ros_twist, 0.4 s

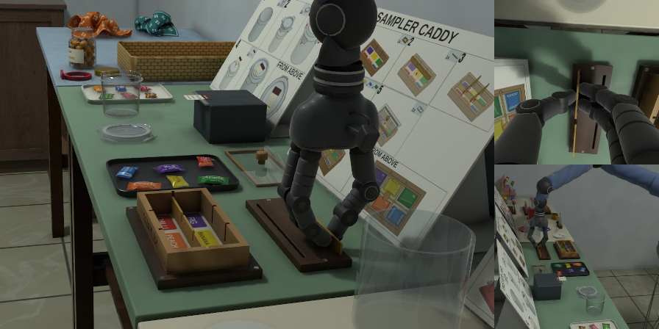R 862 -202 33, 3 2 -100, -95 -31 -3, 2, tips 0 -12 177, 15 12 178, -15 13 178. Camera 735 -1021 390, 2 95 -32, 100 0 6

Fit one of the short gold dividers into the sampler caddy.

twist: {linear: {x: 0.001, y: 0.000, z: 0.004}, angular: {x: 0.00, y: 0.00, z: 0.00}}
gripper: {position: 0.000}
thumb: {thumb_x: 0.000, thumb_y: 0.033, thumb_z: -0.018}
index: {index_x: 0.000, index_y: -0.025, index_z: -0.011}
middle: {middle_x: 0.000, middle_y: -0.023, middle_z: -0.011}
